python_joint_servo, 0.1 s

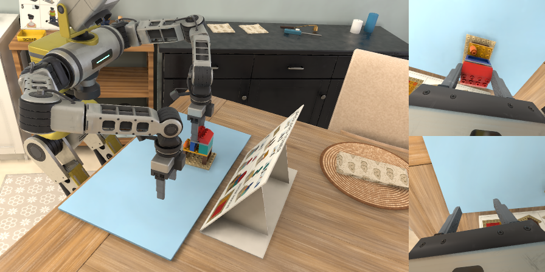R joints 112 49 -116 89 -76 81 33, 489 -287 131, 0 0 -100, -5 100 0, 73. L joints 105 10 -106 80 -73 79 70, 469 2 126, 1 0 -100, -5 100 0, 63. Torso joints 327. Base. Camera 796 -969 835, -24 78 -58, 93 35 8
right.servo_j([1.950, 0.863, -2.026, 1.557, -1.322, 1.418, 0.569])
right.gripper.move(0.073)
left.servo_j([1.833, 0.174, -1.858, 1.404, -1.277, 1.385, 1.217])
left.gripper.move(0.063)
torso.move(0.327)
base.move(0.000, 0.000, 0.000)

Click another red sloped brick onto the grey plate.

left.servo_j([1.834, 0.178, -1.858, 1.409, -1.278, 1.384, 1.219])
left.gripper.move(0.053)
